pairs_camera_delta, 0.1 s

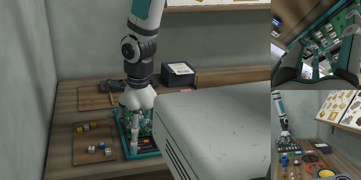R 9 111 731, 1 86 51, 98 -10 15, 15, tips 0 -15 146, 104 -33 137, 9 12 147, -10 13 147, -105 -34 136. Base. Camera 1289, 0 -89 -46

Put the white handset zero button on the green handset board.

position x=+0 y=+0 z=+0 grip=-15 thumb thumb_x=+0 thumb_y=+3 thumb_z=-1 index index_x=+0 index_y=+0 index_z=+0 middle middle_x=-2 middle_y=-3 middle_z=-2 ring ring_x=+1 ring_y=-2 ring_z=-1 little little_x=-4 little_y=-1 little_z=-3 | base forward=+0 left=+0 turn_left=+0.0
